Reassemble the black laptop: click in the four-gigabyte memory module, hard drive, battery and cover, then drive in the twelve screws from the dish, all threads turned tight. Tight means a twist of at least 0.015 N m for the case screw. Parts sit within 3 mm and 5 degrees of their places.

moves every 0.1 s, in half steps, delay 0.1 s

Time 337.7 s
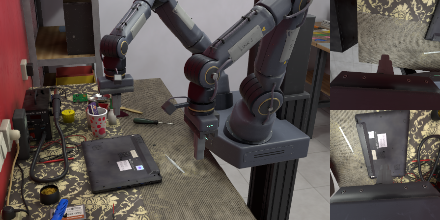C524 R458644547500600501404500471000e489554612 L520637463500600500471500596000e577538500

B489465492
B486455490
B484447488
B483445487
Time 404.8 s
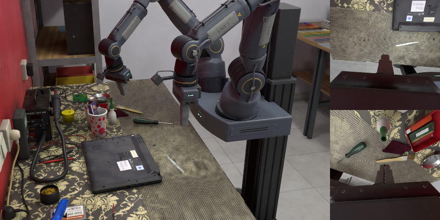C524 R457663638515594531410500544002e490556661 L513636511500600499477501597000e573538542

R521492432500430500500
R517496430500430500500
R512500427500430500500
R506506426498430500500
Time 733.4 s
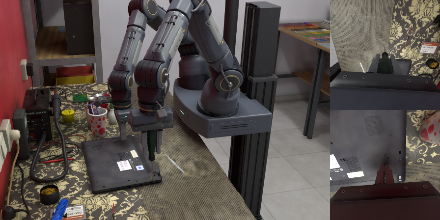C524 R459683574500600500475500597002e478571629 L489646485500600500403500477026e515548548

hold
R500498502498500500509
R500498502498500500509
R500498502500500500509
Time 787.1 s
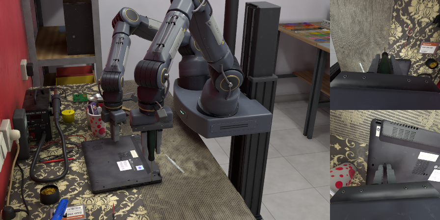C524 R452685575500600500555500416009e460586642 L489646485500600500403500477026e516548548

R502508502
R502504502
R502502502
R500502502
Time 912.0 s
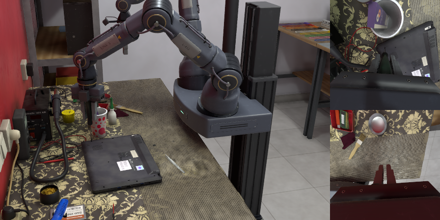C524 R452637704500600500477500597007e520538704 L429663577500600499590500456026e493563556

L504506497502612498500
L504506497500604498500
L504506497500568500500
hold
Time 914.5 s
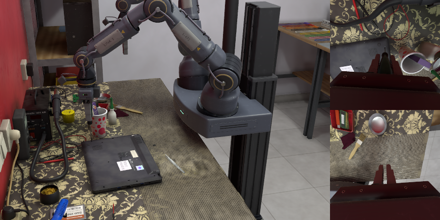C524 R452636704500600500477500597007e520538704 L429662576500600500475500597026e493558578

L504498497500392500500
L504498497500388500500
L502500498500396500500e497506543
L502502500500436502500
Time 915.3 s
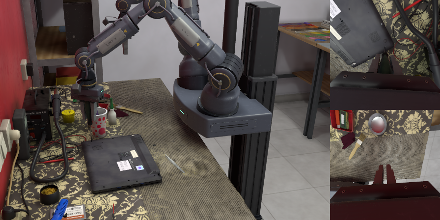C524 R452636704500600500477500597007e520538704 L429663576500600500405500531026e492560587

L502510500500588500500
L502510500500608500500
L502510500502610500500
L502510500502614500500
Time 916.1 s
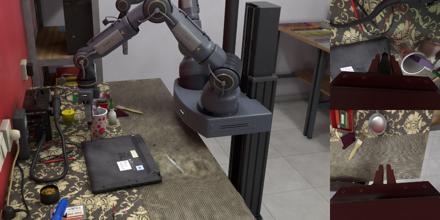C524 R452637704500600500477500597007e519538704 L429663576500600500518500598026e492559571

L504510499502612500500
L504510499502614500500
L504510499500612500500
L506510499500614500500
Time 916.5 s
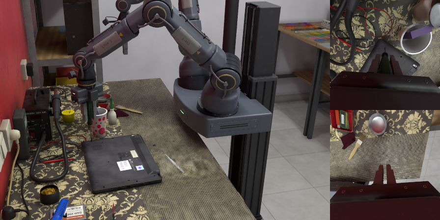C524 R452637704500600500477500597007e520538704 L429663577500600500584500555026e492561564

L506510499500616500500e497514470
L506510497500612500500e497514472
L506512497500612500500
L504512497500614500500
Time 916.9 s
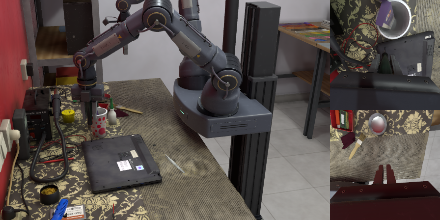C524 R452637704500600500477500597007e520538704 L429663577500600500597500476026e492563557

L504512497500616500500
L504512497500612500500
L504512497500606500500
L504512497500570500500
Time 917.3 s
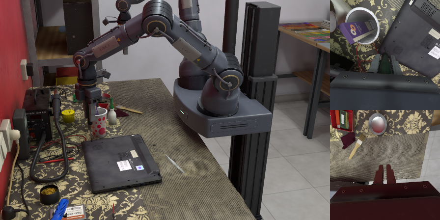C524 R452637704500600500477500597007e520538704 L429663577500600499549500413026e492566551

L504510497502528500500
hold
hold
L504500499
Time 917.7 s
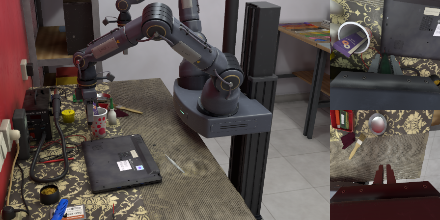C524 R452636704500600500477500597007e520538704 L429663576500600500530500405026e492567550

L504488499500496500500
L501474496500468500500
L501466492500436500500
L500476488500410500500
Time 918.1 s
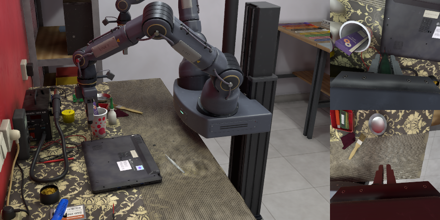C524 R452636704500600500477500597007e520538704 L429660576500600500545500411026e494564551

L500488488500394500500
L500492486498386500500
L500494486498386500500
L500496486500390500500
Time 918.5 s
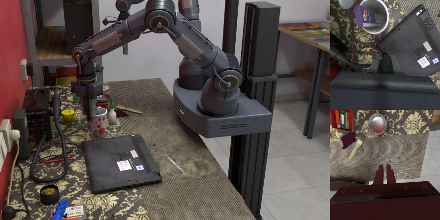C524 R452636704500600500477500597007e520538704 L429657573500600500595500469026e495561556

L499498484500388500500
L499498484500386500500
L500498486500386500500
L499498484500388500500
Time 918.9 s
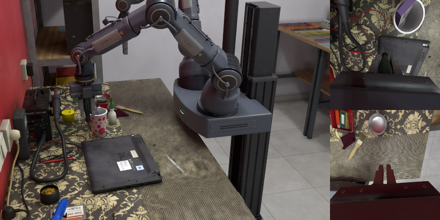C524 R452636704500600500477500597007e520538704 L428657570500600500587500550026e495559561

L501500484498386500500e497494533
L501500484498388500500e495494533
L501498484500388500500e497496531
L501498482500386502500
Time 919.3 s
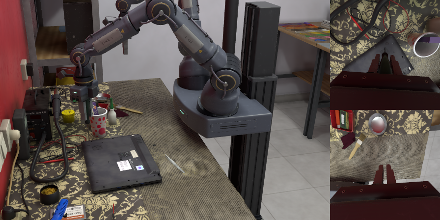C524 R452636704500600500477500597007e520538704 L428657566500600500520500598026e495557567

L501500482500386502500
L501500484500388500500
L503500483500388500500
L503498483500390500500
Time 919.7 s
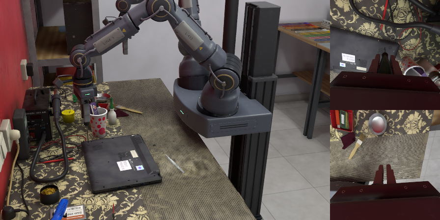C524 R452636704500600500477500597007e520538704 L428658563500600500439500580026e494558573

L504498485500388500500
L504500485500388500500
L504500485500388500500
L503500483500386500500
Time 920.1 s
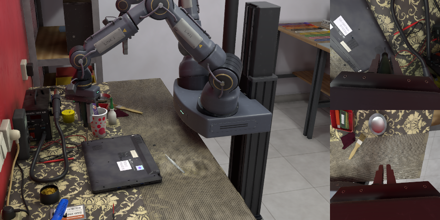C524 R452636704500600500477500597007e520538704 L428658559500600500400500508026e492559579

L504500485498386500500
L504498485498386502500
L504500487500388502500
L504500487500394500500
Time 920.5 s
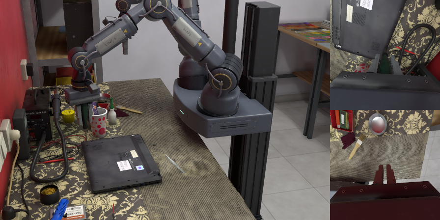C524 R452637704500600500477500597007e520538704 L428658556500600500428500431026e491561585

L504500487500408500500
L503498493500444500500e491512520
L504498497500480500500
hold
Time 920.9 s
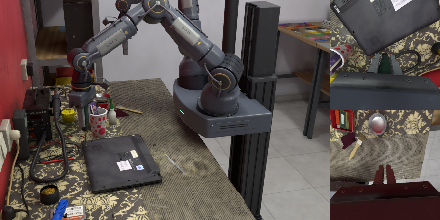C524 R452636704500600500477500597007e520538704 L429658555500600500473500404026e489563589

L502500500500500500500
hold
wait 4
L500510500500488500500
L498520500500476500500
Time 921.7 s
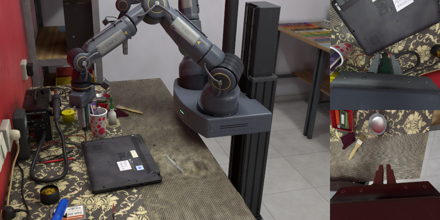C524 R452637704500600500477500597007e520538704 L429658555500600500475500403026e489564590

L498522500500472500500
L498516498500474502500
L500512498500484502500
L502510498500502500500
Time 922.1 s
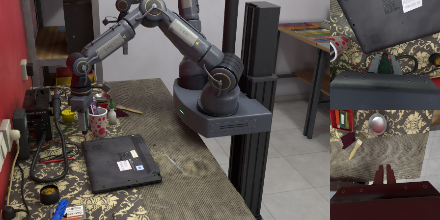C524 R452637704500600500477500597007e520538704 L428662555500600500492500400026e487566591

L504506499500546500500
L504504497500588500500
L502504498500608500500
L502504498500614498500
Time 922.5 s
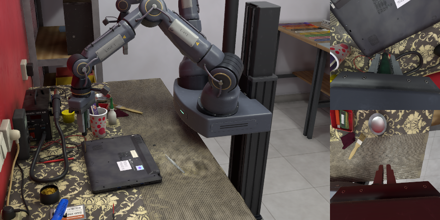C524 R452637704500600500477500597007e520538704 L428663555500600500454499411026e488564586

L502504498500614500500
L502504498502614500500
L500506498502614500500
L500506500500614498500
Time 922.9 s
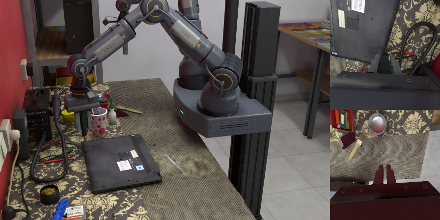C524 R452637704500600500477500597007e520538704 L427663554500600500403500475026e489562577

L500506500500612500500
L502506500502614500500
L502506500502614500500
L502506502500612500500e503504471
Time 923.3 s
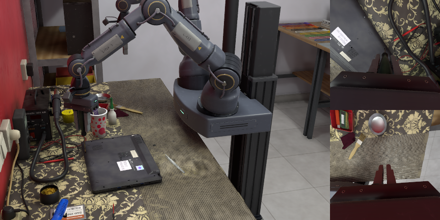C524 R452637704500600500477500597007e520538704 L427663554500600500416500555026e491561569

L502506502500614500500
L502506502500614498500
L502506502500614498500
L504506501502612500500
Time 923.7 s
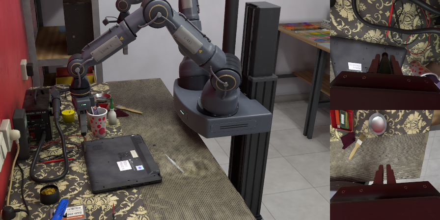C524 R452637704500600500477500597007e520538704 L426663555500600499484501599026e492562563

L504506501502612500500
L504506501500616500500
L504506501500614500500
L506506501500612500500
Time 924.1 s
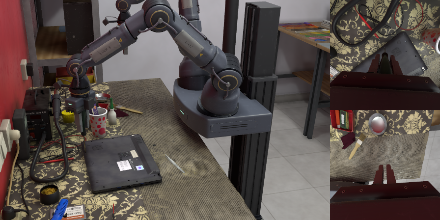C524 R452636704500600500477500597007e520538704 L427663556500600500563500578026e493563555

L506506501500612500500
L506506499500614498500
L506506499500614498500
L506506499500614500500
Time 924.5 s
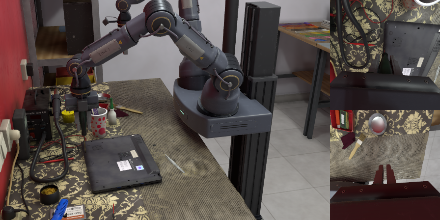C524 R452637704500600500477500597007e520538704 L427663556500600500600500508026e494565549

L506506497500616500500
L506506497500612498500
L504506497500614498500
L504506497500606500500
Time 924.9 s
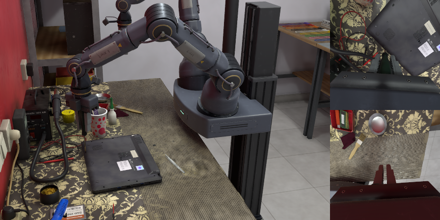C524 R452636704500600500477500597007e520538704 L427663556500600499572500431026e495568543

L504506497502568500500
hold
hold
hold
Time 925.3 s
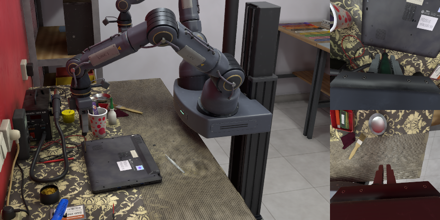C524 R452636704500600500477500597007e520538704 L428663555500600500540500408026e496569540

L504498499
L504494499500494500500
L502492502500456500500
L501494504500414500500
L500496502498392500500
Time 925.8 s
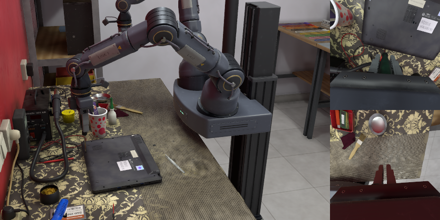C524 R452636704500600500477500597007e520538704 L428662555500600500559500419026e496567542

L500498500498388500500
L500498500500388500500
L500498500500390500500e491488534
L498498500500388500500
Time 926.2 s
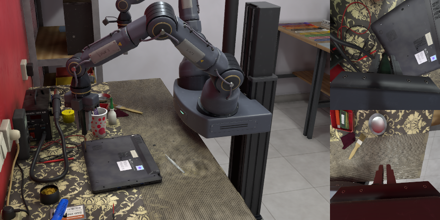C524 R452636704500600500477500597007e520538704 L427663555500600500599500489026e495564549

L498498500500388500500
L500498500500388500500
L502498498498388500500
L502498498498388500500
